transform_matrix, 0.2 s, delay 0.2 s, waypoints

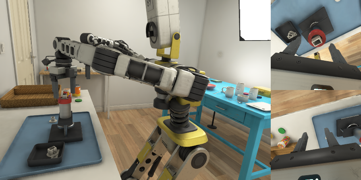R 368 -317 245, 0 0 -100, -4 100 0, 52. L 478 -89 209, 0 0 -100, -67 -74 0, 85. Base. Camera 419 710 431, -31 -92 -25, -95 31 6
right matrix: -0.999 -0.039 0.001 0.368 -0.039 0.999 -0.003 -0.317 -0.001 -0.004 -1.000 0.245; gripper: 0.052
left matrix: 0.745 -0.667 0.002 0.478 -0.667 -0.745 -0.001 -0.089 0.003 0.000 -1.000 0.209; gripper: 0.085
base: 0.000 0.000 0.000

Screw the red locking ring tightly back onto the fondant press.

right matrix: -0.999 -0.039 0.004 0.368 -0.039 0.999 -0.002 -0.317 -0.004 -0.002 -1.000 0.245
left matrix: 0.801 -0.598 -0.001 0.462 -0.598 -0.801 0.001 -0.057 -0.002 0.000 -1.000 0.240
